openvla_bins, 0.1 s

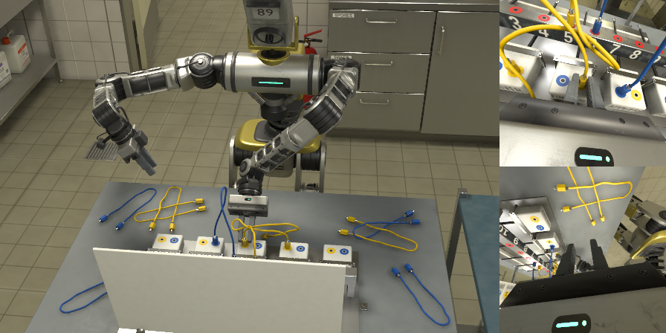R -286 2 1835, 51 69 51, -3 -58 82, 28. L -13 200 1772, -10 91 -40, -99 -5 13, 15. Base. Camera 1240, -4 -82 -57

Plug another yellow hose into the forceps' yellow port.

128 128 128 128 128 128 65 128 129 129 129 128 128 1 128 128 128
